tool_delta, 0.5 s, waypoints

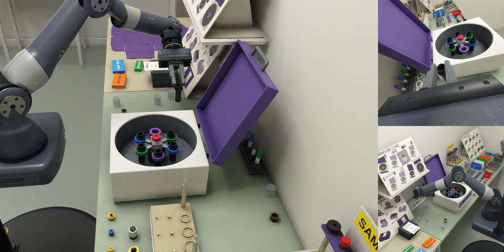R -2 591 1003, 18 46 -87, -98 0 -20, 20. Base. Camera 792, 3 61 79, 100 -6 0

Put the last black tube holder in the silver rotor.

R594578544497500502494 B500500500
